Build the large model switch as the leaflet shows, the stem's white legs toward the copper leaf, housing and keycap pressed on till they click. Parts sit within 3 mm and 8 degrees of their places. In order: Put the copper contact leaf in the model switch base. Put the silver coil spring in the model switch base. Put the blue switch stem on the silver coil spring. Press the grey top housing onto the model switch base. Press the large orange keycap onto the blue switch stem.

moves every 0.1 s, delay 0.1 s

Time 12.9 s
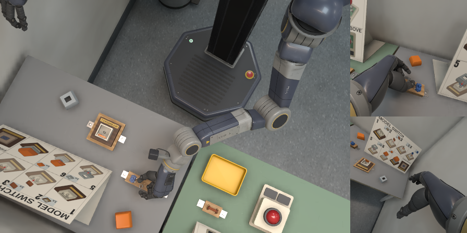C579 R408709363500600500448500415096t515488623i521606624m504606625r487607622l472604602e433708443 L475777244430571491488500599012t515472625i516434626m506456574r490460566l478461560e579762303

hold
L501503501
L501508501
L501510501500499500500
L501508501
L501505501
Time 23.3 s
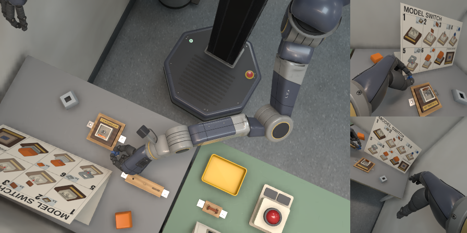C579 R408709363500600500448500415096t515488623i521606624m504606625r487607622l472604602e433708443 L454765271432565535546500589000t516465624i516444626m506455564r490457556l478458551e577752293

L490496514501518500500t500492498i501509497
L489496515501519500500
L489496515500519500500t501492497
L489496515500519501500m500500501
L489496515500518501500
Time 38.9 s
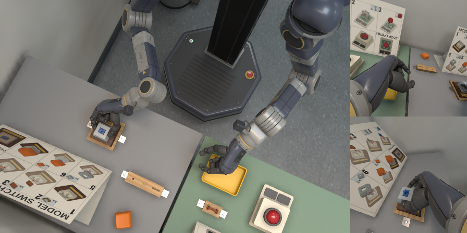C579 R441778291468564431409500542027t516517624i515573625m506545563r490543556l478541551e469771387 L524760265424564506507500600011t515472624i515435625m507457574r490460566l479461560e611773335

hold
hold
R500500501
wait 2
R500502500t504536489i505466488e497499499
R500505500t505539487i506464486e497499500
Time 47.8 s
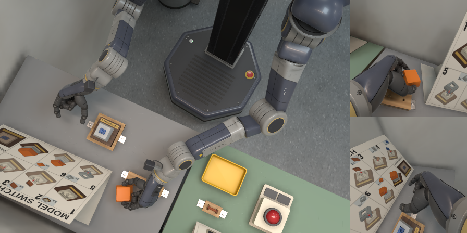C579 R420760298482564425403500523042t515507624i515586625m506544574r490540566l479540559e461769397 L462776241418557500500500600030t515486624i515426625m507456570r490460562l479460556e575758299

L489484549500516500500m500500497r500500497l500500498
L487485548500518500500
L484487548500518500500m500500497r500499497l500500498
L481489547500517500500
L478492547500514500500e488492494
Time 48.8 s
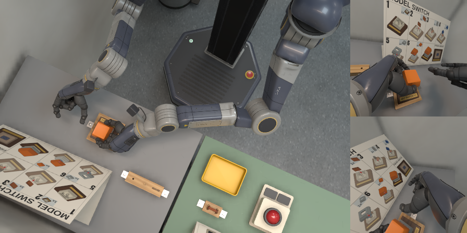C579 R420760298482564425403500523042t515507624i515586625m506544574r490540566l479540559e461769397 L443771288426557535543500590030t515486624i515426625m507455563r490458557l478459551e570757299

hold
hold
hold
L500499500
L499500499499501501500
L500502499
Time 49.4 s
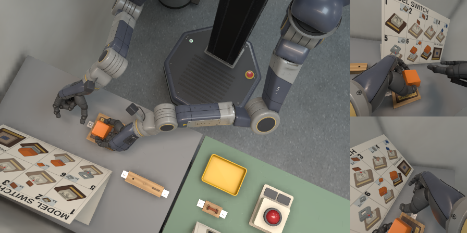C579 R420760298482564425403500523042t515507624i515586625m506544574r490540566l479540559e461769397 L443771289426557535543500590030t515486624i515426625m507455563r490458556l478458551e570757300

L501505500
L501506501
L501505501
hold
hold
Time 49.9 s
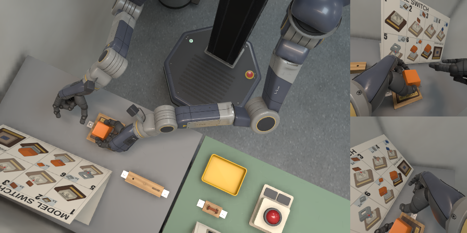C579 R420760298482564425403500523042t515507624i515586625m506544574r490540566l479540559e461769397 L442774288426557535544501590030t515486624i515426625m507455563r490458556l478458551e570758300

L500502501t501476496i503522495r500499500
L500504501t502469493i504530491
L499507501t502468492
L499510501t501467492i503532490
L498512502
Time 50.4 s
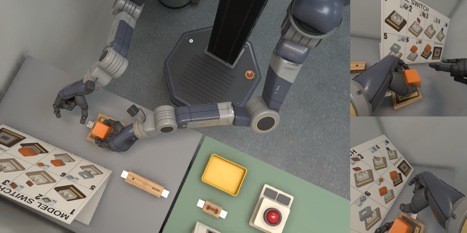C579 R420760298482564425403500523042t515507624i515586625m506544574r490540566l479540559e461769397 L442775288425556535544502590030t517486624i516426625m507455563r490457556l478458551e570758301

L498514502
L498514503t500466491
L498513503
L499509502
L500505502
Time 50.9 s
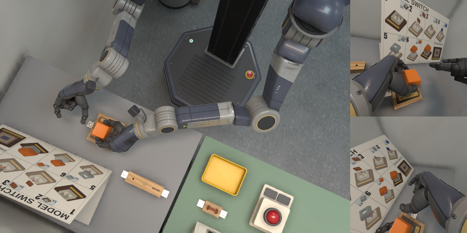C579 R420760298482564425403500523042t515507624i515586625m506544574r490540566l479540559e461769397 L442775288425555535544502590030t518486624i514426625m507455563r490457556l478458551e570758301

L501502502
L501499501
L501497501
L501496501
L501496501t502471493i505529491
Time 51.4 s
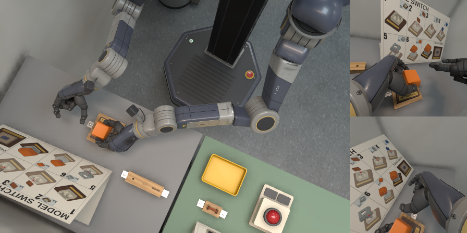C579 R420760298482564425403500523042t515507624i515586625m506544574r490540566l479540559e461769397 L442774288426557535544501590029t516485624i514426625m507455563r490457556l478458551e570758301

Lt502479496i503521495m500499499
Lt502485498i503515497
hold
hold
Lt502480497i502518496
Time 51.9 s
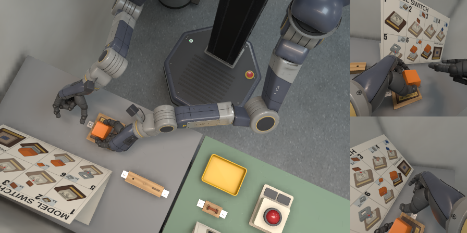C579 R420760298482564425403500523042t515507624i515586625m506544574r490540566l479540559e461769397 L442774288426557535544501590031t516486624i515426625m507454562r490457556l478458551e570758301

Lt503477496i503521495
Lt503474495i503524494
Lt504471493i504527492
Lt504468492i504530490
Lt503467492i504531490
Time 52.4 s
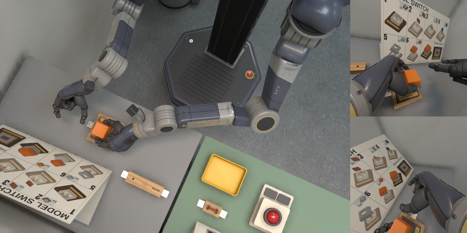C579 R420760298482564425403500523042t515507624i515586625m506544574r490540566l479540559e461769397 L442774288426557535544501590030t517485624i515426625m507454562r490457556l478458551e570758301

hold
hold
L502500501
L502502501
L501502501
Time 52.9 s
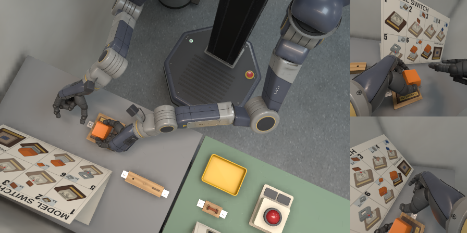C579 R420760298482564425403500523042t515507624i515586625m506544574r490540566l479540559e461769397 L442774288426557535544501590030t518485625i514426625m507454562r490457556l478458551e570758301

hold
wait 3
Lt501483498i502516497
L501501500t499500500i500501500
Lt500501500i500499500
Lt500502500i500497500
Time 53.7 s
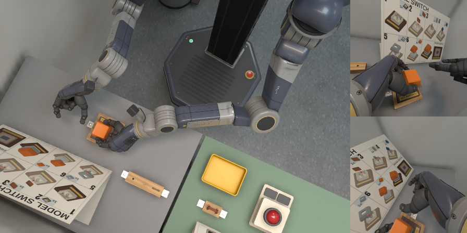C579 R420760298482564425403500523042t515507624i515586625m506544574r490540566l479540559e461769397 L442774288426557535544501590031t518486625i514426625m507454562r490457556l478458551e570758301

L501500501t500502500i500496500
L501497501t499506500i500491500m500501503r500501502l500501501
L500489501t498514499i500484500m500502507r500503504l501503503
L502481500t498511499i501486500m500502507r500501505l501502505e499492492
L509476497m500501507r500501503e506491489
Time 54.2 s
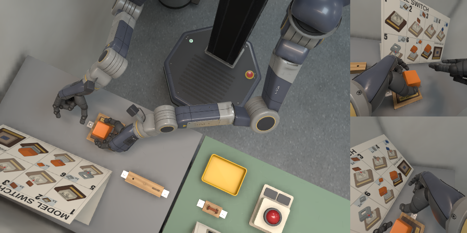C579 R420760298482564425403500523042t515507624i515586625m506544574r490540566l479540559e461769397 L442773288426557535544501590043t517494625i514416625m507456565r490458558l478459552e570758301

L518473492t499501500m500500505r500500502l500500502
L526474488m500500504r500500502l500499503
L531476487r500500502
L528480489r500500502l500500503
L521485492r500500502e516495493
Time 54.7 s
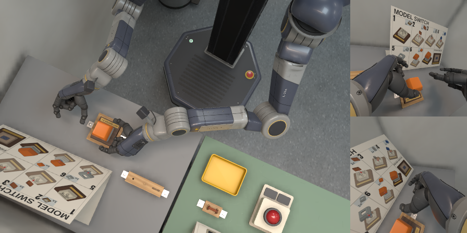C579 R420760298482564425403500523042t515507624i515586625m506544574r490540566l479540559e461769397 L453760283426557535543501590053t515500624i515407625m507457573r490459562l478460557e578755296

L511492496m500500501r500500502
Lr500500502l501500501
hold
Lr500501501
L501499500r500501501
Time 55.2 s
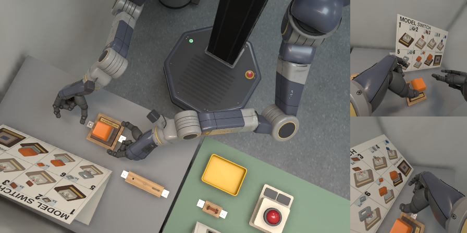C579 R420760298482564425403500523042t515507624i515586625m506544574r490540566l479540559e461769397 L458756281426557535544501590053t515500624i515407625m507457574r490459565l479461559e582754294

hold
hold
hold
hold
hold
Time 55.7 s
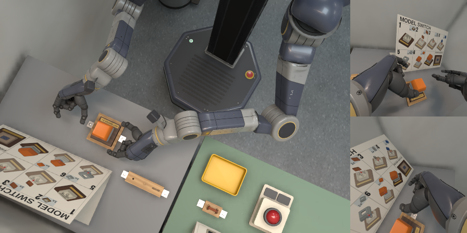C579 R420760298482564425403500523042t515507624i515586625m506544574r490540566l479540559e461769397 L458756281426557535544501590053t515500624i515407625m507457574r490460566l479460559e582754294

done
